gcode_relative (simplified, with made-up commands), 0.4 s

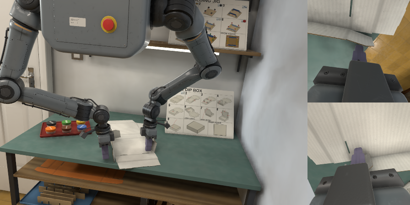R 303 -156 14, 0 0 -100, 91 41 0, 0. L 157 23 23, 5 -10 -99, -91 -41 0, 0. Base. Camera -789 -279 603, 95 10 -30, 13 -99 8

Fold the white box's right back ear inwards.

T1 G91 G1 X0.0 Y0.0 Z0.0 A0.0 B0.0 C0.0 S0.5
T2 G91 G1 X1.6 Y-43.8 Z-3.8 A2.2 B-5.0 C0.5 S1.5
